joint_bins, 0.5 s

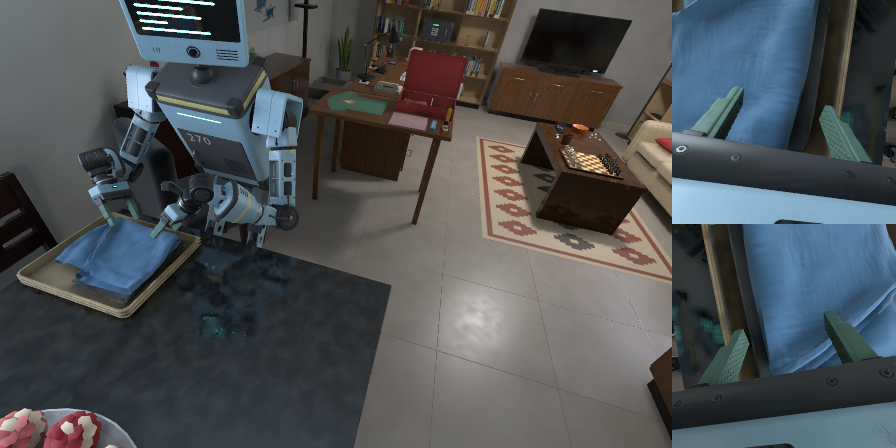R joints 40 24 -16 126 -128 91 -54, 449 -129 863, 30 57 -76, 94 -3 35, 84. L joints 48 16 -33 122 -139 90 -45, 444 24 861, 28 -57 -78, -94 2 -35, 84. Torso joints 412. Base. Camera 1147 748 1610, -78 -18 -60, -29 95 10

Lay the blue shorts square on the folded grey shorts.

126 130 130 134 129 130 130 194 126 129 127 134 127 130 131 196 128 128 128 128
